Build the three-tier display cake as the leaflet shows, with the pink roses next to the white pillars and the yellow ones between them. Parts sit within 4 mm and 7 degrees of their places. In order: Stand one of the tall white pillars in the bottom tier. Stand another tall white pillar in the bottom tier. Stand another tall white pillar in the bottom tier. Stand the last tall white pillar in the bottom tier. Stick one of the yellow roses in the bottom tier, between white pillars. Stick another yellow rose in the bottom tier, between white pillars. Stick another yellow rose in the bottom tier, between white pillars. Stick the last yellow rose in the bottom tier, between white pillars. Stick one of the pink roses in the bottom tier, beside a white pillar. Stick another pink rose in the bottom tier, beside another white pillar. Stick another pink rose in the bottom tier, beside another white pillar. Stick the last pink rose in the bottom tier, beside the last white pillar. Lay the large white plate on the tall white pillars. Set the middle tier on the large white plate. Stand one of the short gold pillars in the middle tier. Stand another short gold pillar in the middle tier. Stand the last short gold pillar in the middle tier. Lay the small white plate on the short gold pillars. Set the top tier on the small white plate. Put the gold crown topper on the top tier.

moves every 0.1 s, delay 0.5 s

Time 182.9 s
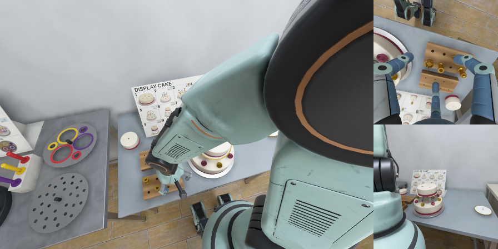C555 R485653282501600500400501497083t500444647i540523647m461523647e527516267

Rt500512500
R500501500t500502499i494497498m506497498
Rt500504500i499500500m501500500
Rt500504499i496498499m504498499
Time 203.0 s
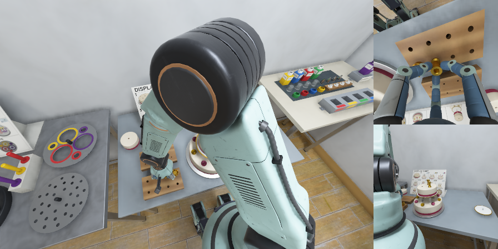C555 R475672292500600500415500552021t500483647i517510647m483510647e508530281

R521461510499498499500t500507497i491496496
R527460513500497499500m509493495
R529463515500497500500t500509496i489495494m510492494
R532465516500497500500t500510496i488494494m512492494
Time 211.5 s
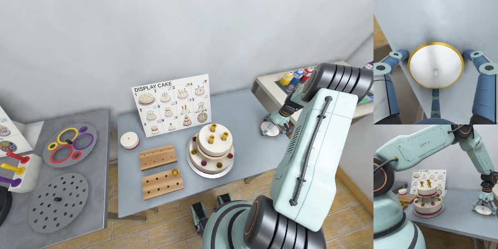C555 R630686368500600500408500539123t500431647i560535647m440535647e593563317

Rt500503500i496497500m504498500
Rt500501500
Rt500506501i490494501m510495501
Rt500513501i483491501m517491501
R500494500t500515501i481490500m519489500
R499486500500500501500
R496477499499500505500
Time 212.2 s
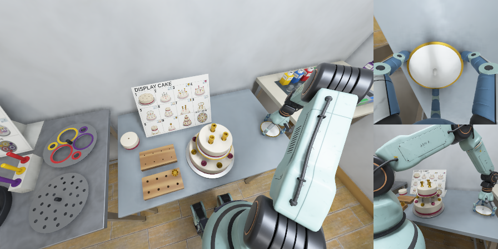C555 R630686368500600500408500539112t500435646i555531646m444532647e593563317

R492470497497500510500
R487463494496500514500
R483457494495500517500
R480454493495500518500
R480454492495500518500
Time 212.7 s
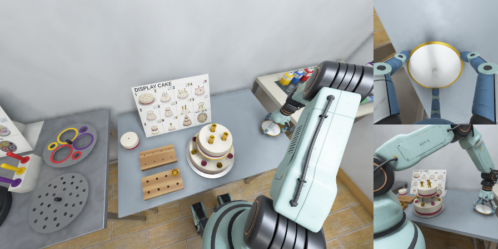C555 R629682367498600500408498539109t500436647i553531647m446531647e592561317

R479454492495500519500
R479454492495500519500
R478455492495500519500
R478456492495500519500
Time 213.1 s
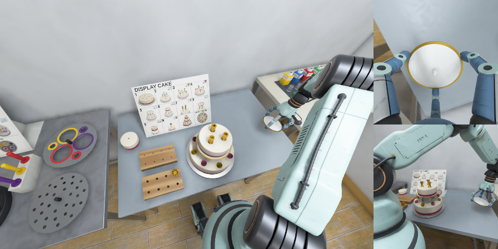C555 R623665365478597494410482539109t500436647i553531647m446531647e593555313

R477456491495500519500
R477459491495500518500
R479464492496500516500
R482471493496500514500
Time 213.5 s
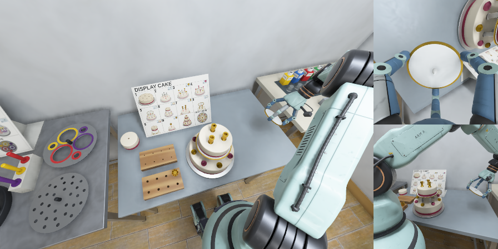C555 R613645361453587487417462542109t500436647i553531647m446531647e593551309

R486481495497500511500
R490491496498499507500
R494497498499500504500i482489500m517489501
hold
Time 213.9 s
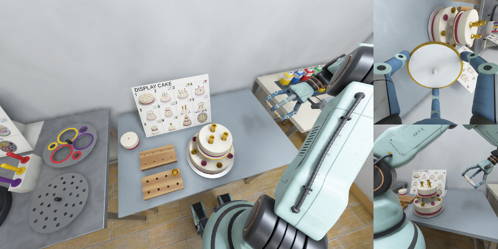C555 R604629357435574482428447544109t500436647i553531647m445531647e594548307

hold
hold
R495500498499500498500
R489499495498501495500
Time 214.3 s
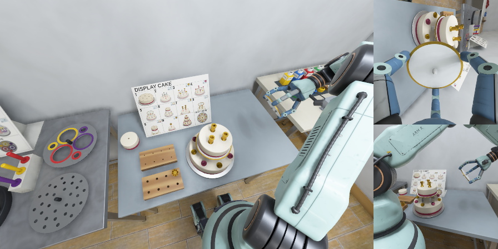C555 R597619355424561479437438547109t500436647i553530647m445531647e593547307

R482499492498503492500
R476498490498505490500
R469498487497507487500
R464498484496508484500
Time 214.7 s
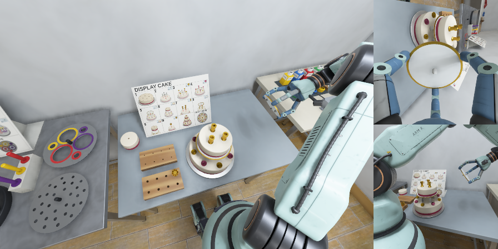C555 R597619354424561479437438547109t500436647i553530647m445531647e593547307

R460498482496508483500
R461498483497509483500
R461499483497510483500
R461499483498510483500
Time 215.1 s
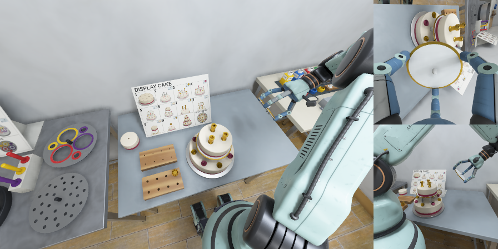C555 R590619351429568481434446552109t500436647i553530647m445530647e586538302

R460499483499510484500i484489500m518489500
R461499484499510484500
R461501484500510484500
R460502483500511484500
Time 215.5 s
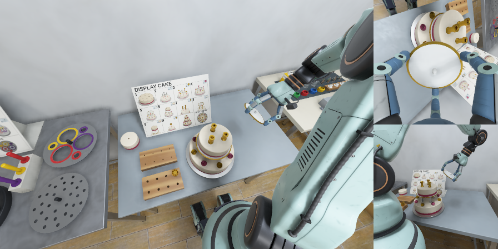C555 R572619343448584486431468564109t500436647i553530647m445530647e569523290

R461503483501511485500
R463504484501511486500
R467505486502510487500
R473506489502509490500
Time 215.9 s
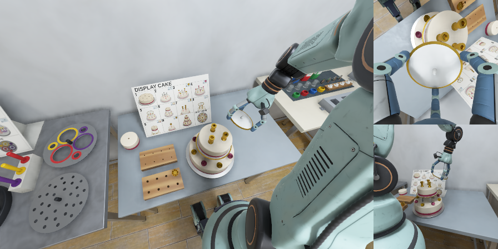C555 R555620336469595491436486575109t500436647i553530647m445530647e554514274

R483507493502507493500
R490507496501504496500
R495505498500502498500
hold
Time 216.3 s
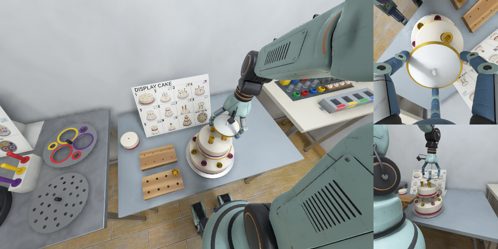C555 R539621329490599497447497585109t500436647i553530647m445530647e549510260

R500500500
hold
hold
hold
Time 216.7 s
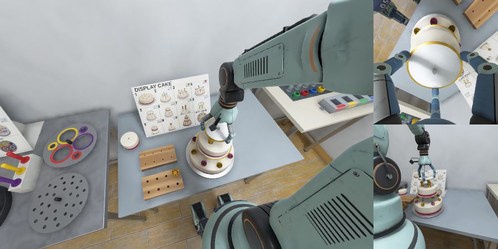C555 R533624326500600500454500589109t500436647i553530647m445530647e548510258

R500503500
R501507500
R500507500
R500506500
R500506500
R500506500
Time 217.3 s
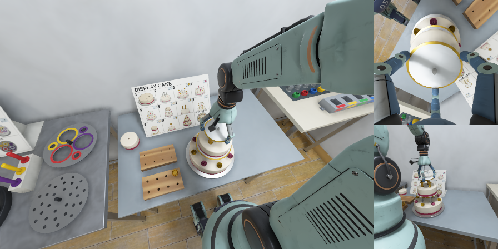C555 R532624326500600500454500589109t500436647i553530647m445530647e548510258

R500504500
R500503500
hold
hold
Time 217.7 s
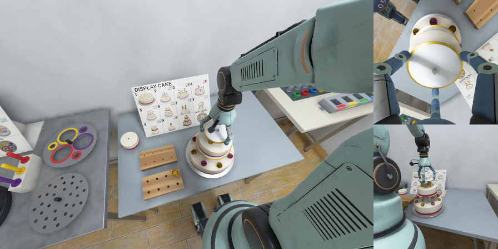C555 R532627326500600500454500589109t500436647i553530647m445530647e548510260

Rt500511500i487492500m513492500
Rt500504500i496497500m504497500
Rt500499500i501501500m499501500
Rt500497500i503502500m497502500
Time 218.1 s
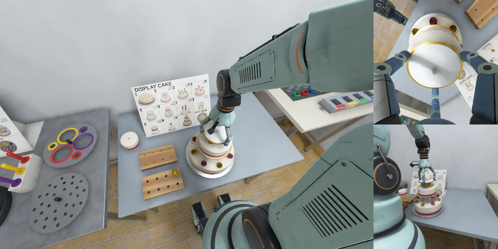C555 R532629326500600500454500589109t500436647i553530647m445530647e547510261

Rt500495500i504502500m496502500
Rt500491500i510506500m491506500
Rt500493500i508505500m494504500
Rt500497500
Rm500501500
Rt500501500
R500499500
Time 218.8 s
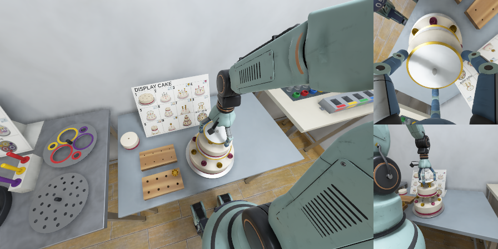C555 R532629326500600500454500589119t500431647i557532647m441533647e547510261

R500494500
R499487500
R493480501
R485477502t500505500i496498500m504498500
R469485505m508495500
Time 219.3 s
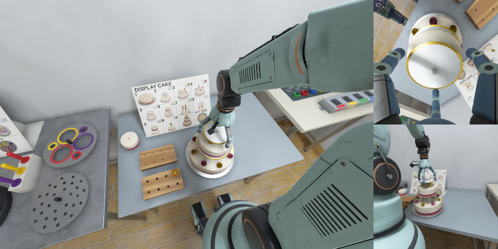C555 R532629326500600500454500589132t500426647i564536647m436537647e547510261

R456497508t500504500i496498500m503498500
R449507509t500502500i497498500m503498500
R449512509t500502500i497498500m502499500
R450516508t500502500i497498500
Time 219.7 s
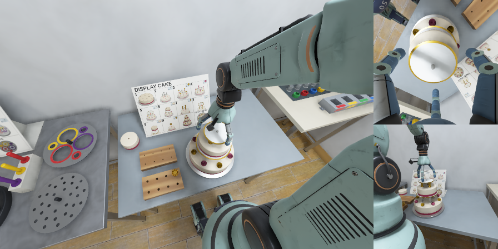C555 R530623326500600500454500589131t500426647i564536647m436537647e548510258

R450518508t500503500
R451519509t500502500i497499500m503498500
R450520509t500506501i491495501m510494501
R451521508500499501500t500501500i497499500m502499500
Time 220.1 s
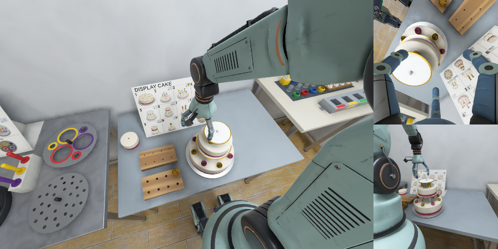C555 R514621328500600500454500589120t500432647i559534647m442534647e545511263

R453522508i502501499m497502499
R453523508m495503499
R454523508
R453524508
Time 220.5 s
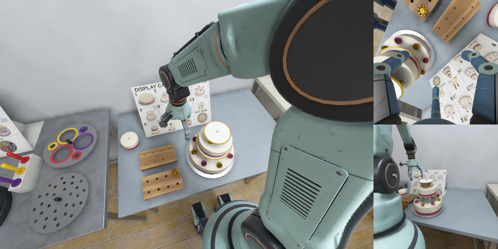C555 R490630332501600500454501589112t500435647i555532647m445532647e535516275

R453524508
R454524508
R455525508
R455526508501499500500
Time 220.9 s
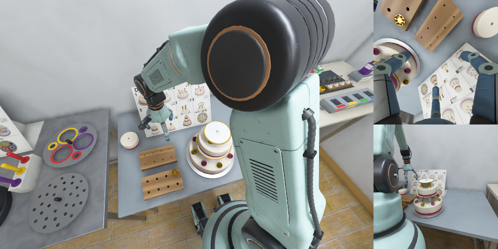C555 R470639335501600499453501588111t500436647i555532646m445532647e522525285

R455527508
R455528508
R457528507
R463526506
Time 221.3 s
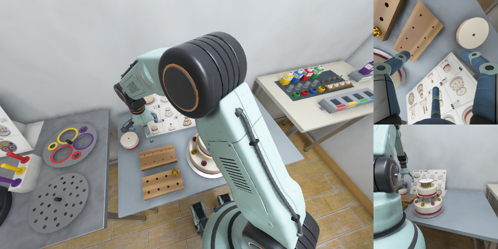C555 R452648338500600499453501588112t500436647i555532646m444532647e507537292

R471522506
R480517504
R488513503
R495508501
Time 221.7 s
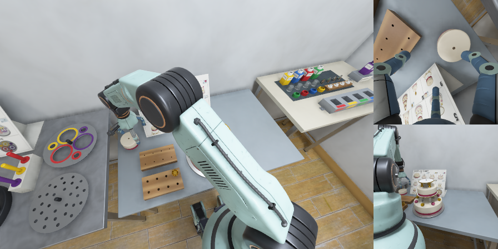C555 R432659341501600500453501588112t500436647i556532646m444532647e493555296

hold
hold
R500503499500500501500
R500507497
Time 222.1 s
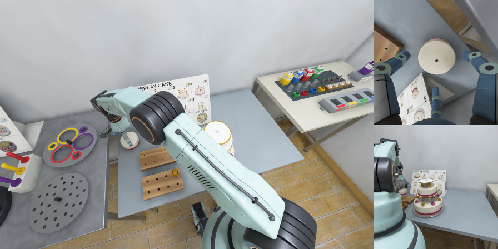C555 R419669343501600500453501588112t500436647i556532646m444532647e484571298

R500511497
R500513498
R500513499
R500512500
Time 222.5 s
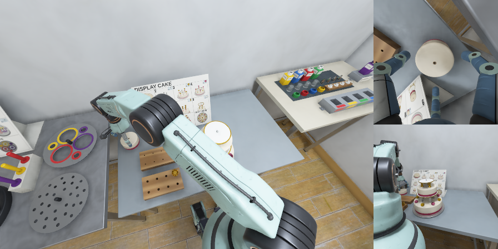C555 R418671343500600500453500588112t500436647i556532646m444532647e483574298

R501510500
R501506500t500508500i495497500m504497500
R500503500
R500502500i495497501m505497500
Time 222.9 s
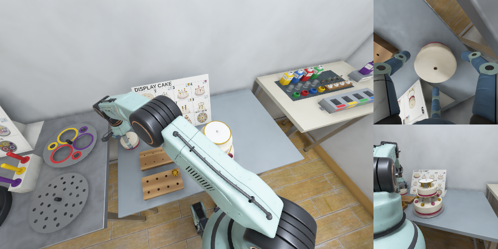C555 R418676342500600500453500588112t500436647i556532646m444532647e483575298

Rt500501500i495497501m505498500
R500501500i495497500m505498500
Rt500501500m505498500
Rt500502500i496498500m504497500
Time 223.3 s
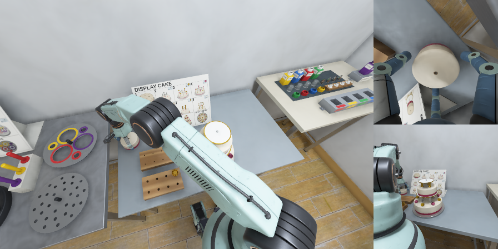C555 R418679342500600500453500588106t500440647i553531646m446531647e482577298

Rt500503500i500501500m500499500
Rt500504500i500501500
Rt500501500i497498500m504499500
Rt500504500i490494500m511495500
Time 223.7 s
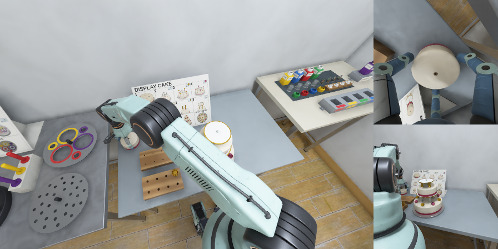C555 R418680342500600500453500588096t500443647i547527647m452528646e482578298

Rt500509500i485491499m516491499
Rt500511499i484491498m516491498
Ri484492498
hold
hold
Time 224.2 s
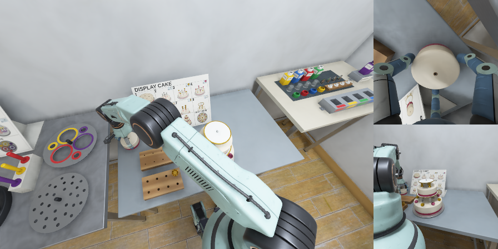C555 R418680342500600500453500588093t500445647i547527647m452527646e482578298

R500493500
R501485500
R506476499
R513469498
R524463496
R534462495
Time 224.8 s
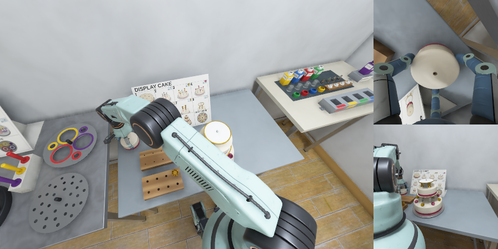C555 R418680342500600500453500588090t500446647i546525647m454526647e482578298

R540463494
R542464493
R544466493
R545468493
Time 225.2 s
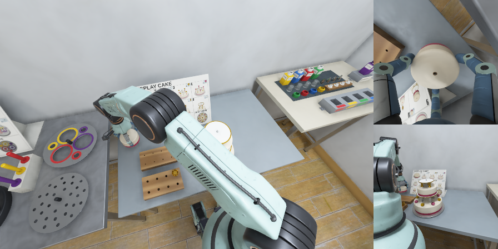C555 R422668341500600500453500588090t500446647i546525647m454526647e485569297

R546470493
R547470493
R546472493
R546473492
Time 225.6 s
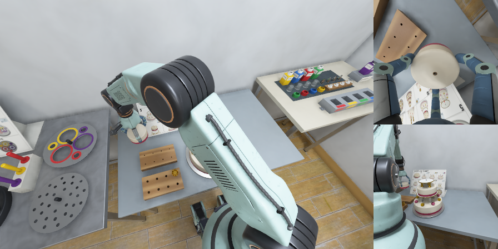C555 R439653339499600500453499588090t500446647i546525647m454526647e497548294

R548473492
R548475493
R549475493
R549476493
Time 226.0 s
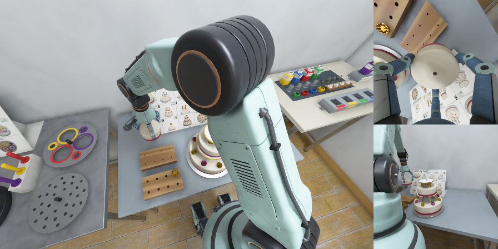C555 R459640336499600500453499588090t500446647i546525647m454526647e512531289

R549476492
R550477492
R550479493
R551480493
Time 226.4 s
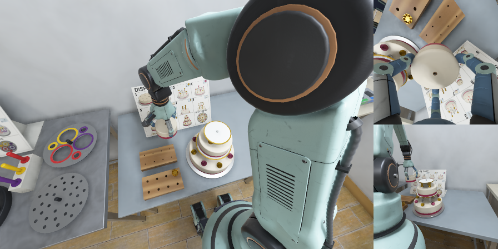C555 R477630333499600500453499588090t500446647i546525647m454526647e528520280

R551482492
R551485492i484493498
R545491494
R537497495
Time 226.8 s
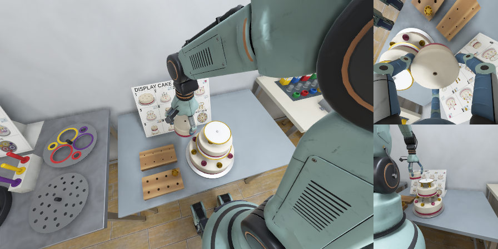C555 R501619330499600500453499588090t500446647i546525647m454526647e541513268

R524504497
R514508499
R506506500
hold
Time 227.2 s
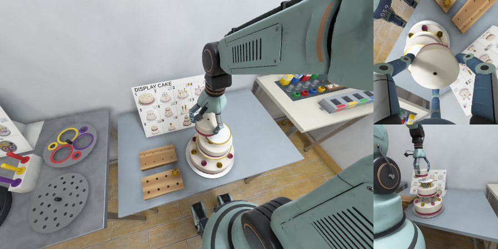C555 R523612327499600500453499588090t500446647i545526647m454526647e549509255

hold
hold
R500503500
R500506500
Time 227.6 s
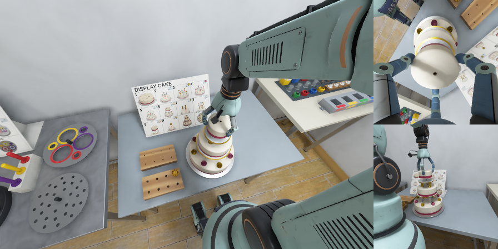C555 R533614325500600500453500588090t500446647i545526647m454526647e550509251

R500507500
R500507500
R500508501
R500509501
R500508500
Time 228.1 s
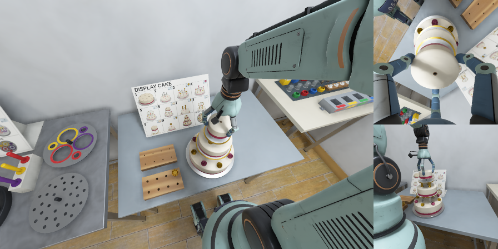C555 R533614326500600500453500588090t500446647i545526647m454526647e550509252

R499505500
hold
R500501500
hold
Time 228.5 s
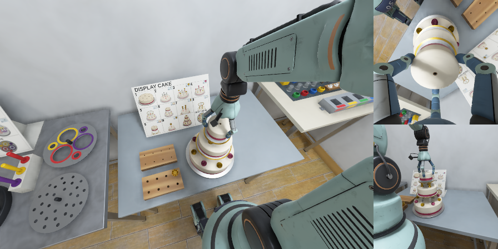C555 R533618326500600500453500588090t500446647i545526647m454526647e549509254

hold
Rt500508500i488495499m512494499
Rt500503500i496498500m504498500
Rt500499500i501500500m499500500
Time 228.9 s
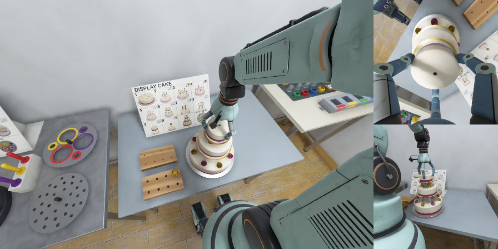C555 R533620326500600500453500588090t500446647i545526647m454526646e549509255

Rt500497500i503501500m498501500
Rt500495500i504502500m496502500
Rt500489500i510506500m490506500
Rt500493500i508505500m492505500
Rm496503500
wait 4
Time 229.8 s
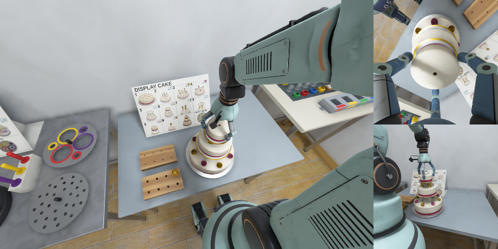C555 R533620326500600500453500588103t500439647i551529647m448529647e549509255

R500499500
R500493500
R500486500
R499476500
R495470501t500507500i495497500m505497500
R480475504t500513500i490494500m510494500
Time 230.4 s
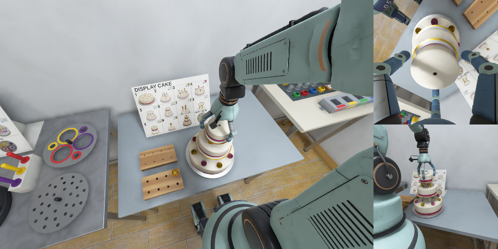C555 R533620326500600500453500588113t500436647i556532647m444532647e549509256

R464486505i490494500m510494500
R456505502i490494500m510494500
R455522497t500503500i490494500m510494500
R458533492t500503500i490494500m510494500
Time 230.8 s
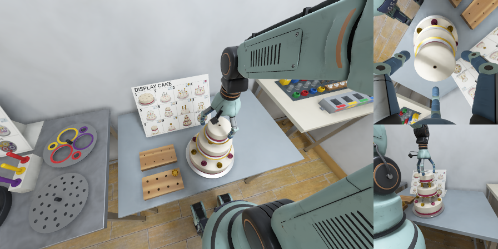C555 R532612326500600500453500588112t500436647i556532647m444532647e550509252

R461537487t500506500i489494500m510494500
R466539483t500511500i489494500m511494500
R470540479t500512500i495498500m505498500
R473542476t500512500i495498500m505497500
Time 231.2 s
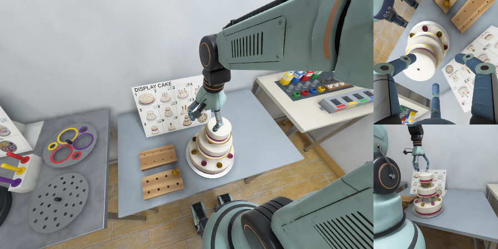C555 R517610327501600500453500588085t500448647i544525647m457525647e550509254

R476542474t500502499i496498499m504498499
R480541472t500504499i490494498m510494498
R482542470t500502500i498499500m502499500
R485544470t500507499i495497498m504497498
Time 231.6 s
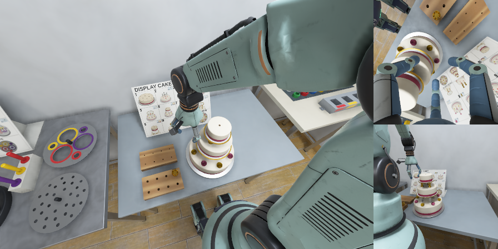C555 R501626321501600500453500588060t500457647i531518647m469518647e544511263

R489543471t500500501i502501500m498501500
R493537477t500501501i503502501m497502501
R495532482
R498525489t500501500
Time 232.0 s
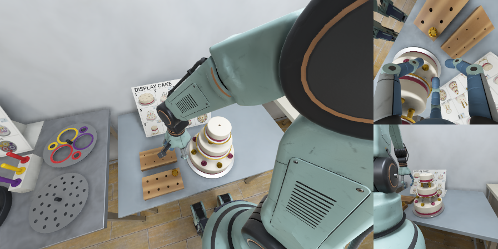C555 R491644309501600500453500588045t500465646i524514646m476514646e535515271

R499518495
R500510498i501500500
hold
hold
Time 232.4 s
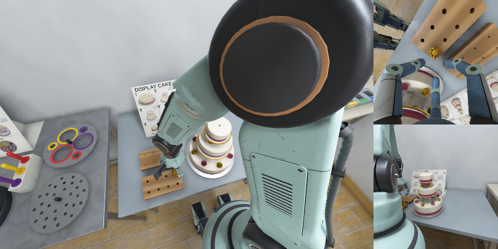C555 R487661298500600500453500588045t500468647i526515646m474515646e523521277

hold
R500504501
R500508501
R499513501
